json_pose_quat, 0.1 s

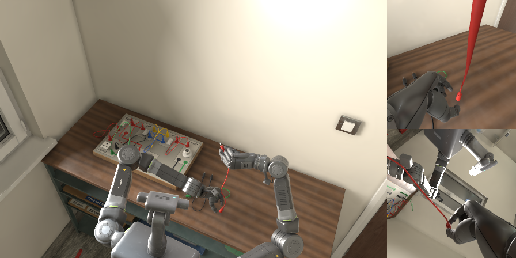R 481 -71 1267, 50 86 -9, -86 50 0, 0, tips 12 36 124, 17 58 126, 6 45 63, -10 43 56, -22 42 51. L 460 -85 878, -18 -42 -89, -98 12 14, 23, tips 15 -21 124, 15 -73 125, 6 -43 75, -10 -41 66, -21 -39 59. Base. Camera -386 -350 2364, 61 29 -74, 45 -89 2
{"right": {"position": [0.481, -0.071, 1.267], "rotation": [0.587, -0.368, 0.638, 0.336], "gripper": 0.000, "thumb": [0.012, 0.036, 0.124], "index": [0.017, 0.058, 0.126], "middle": [0.006, 0.045, 0.063], "ring": [-0.010, 0.043, 0.056], "little": [-0.022, 0.042, 0.051]}, "left": {"position": [0.460, -0.085, 0.878], "rotation": [0.215, 0.656, -0.717, 0.098], "gripper": 0.023, "thumb": [0.015, -0.021, 0.124], "index": [0.015, -0.073, 0.125], "middle": [0.006, -0.043, 0.075], "ring": [-0.010, -0.041, 0.066], "little": [-0.021, -0.039, 0.059]}, "base": [0.000, 0.000, 0.000]}

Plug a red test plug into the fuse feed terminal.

{"right": {"position": [0.481, -0.070, 1.267], "rotation": [0.587, -0.368, 0.639, 0.335], "thumb": [0.015, 0.050, 0.120], "index": [0.019, 0.044, 0.121], "ring": [-0.010, 0.043, 0.055]}, "left": {"position": [0.460, -0.090, 0.877], "rotation": [0.215, 0.657, -0.716, 0.100], "little": [-0.021, -0.040, 0.059]}}
